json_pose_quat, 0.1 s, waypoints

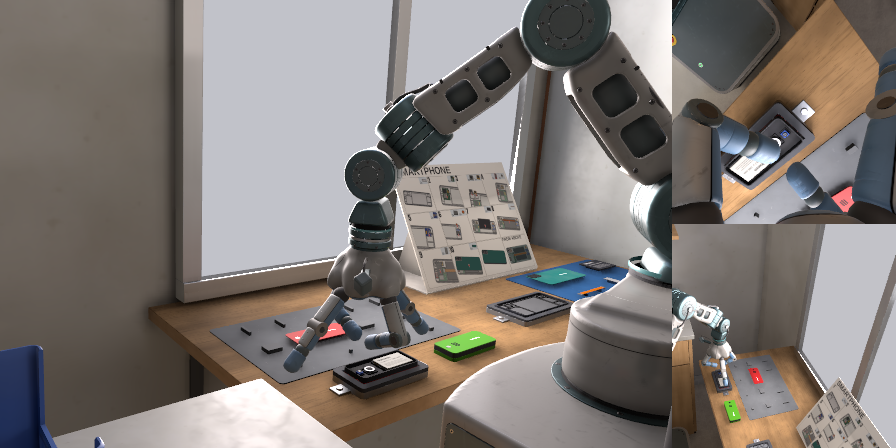R 408 58 807, 0 0 -100, 100 -1 0, 16, tips 0 -18 127, 121 0 141, 0 17 127, -122 0 140. Camera -175 596 1162, 76 -62 -21, -62 -78 5
{"arm": {"position": [0.408, 0.058, 0.807], "rotation": [0.001, 0.711, 0.704, 0.001], "gripper": 0.016, "thumb": [0.000, -0.018, 0.127], "index": [0.121, 0.000, 0.141], "middle": [0.000, 0.017, 0.127], "ring": [-0.122, 0.000, 0.140]}}

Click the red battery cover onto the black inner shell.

{"arm": {"position": [0.408, 0.058, 0.821], "rotation": [-0.001, 0.709, 0.706, 0.002], "gripper": 0.015, "thumb": [0.000, -0.019, 0.127], "index": [0.117, 0.000, 0.144], "ring": [-0.119, 0.000, 0.143]}}
